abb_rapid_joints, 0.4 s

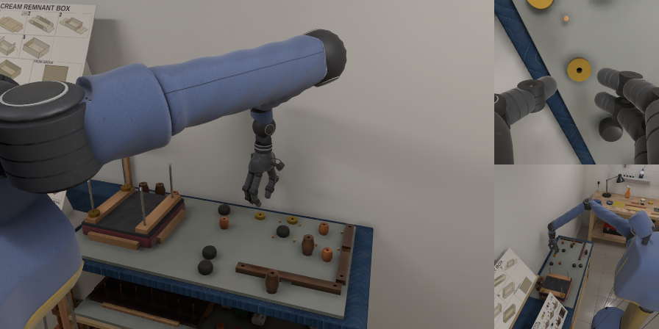R joints 99 36 -125 82 -61 12 -18, 873 -338 99, 0 0 -100, -90 43 1, 44, tips 0 -34 176, 15 32 178, -15 33 178. Torso joints 843. Base. Camera -352 -666 801, 87 27 -41, 30 -95 1
MoveAbsJ [99.2,35.8,-125.4,81.5,-61.3,11.5,-18.3], vmax, fine, tool0;
g_MoveTo 43.7;
Set_thumb [0.0,-33.9,176.4];
Set_index [15.2,32.0,177.7];
Set_middle [-15.2,32.6,177.7];
Set_torso [843.2];
Set_base [0.0,0.0,0.0];

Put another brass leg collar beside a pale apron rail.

MoveAbsJ [95.8,35.3,-125.3,80.1,-59.0,9.5,-18.6], vmax, fine, tool0;
g_MoveTo 44.0;
Set_thumb [0.0,-34.0,176.4];
Set_index [15.2,31.8,177.6];
Set_middle [-15.2,31.9,177.6];
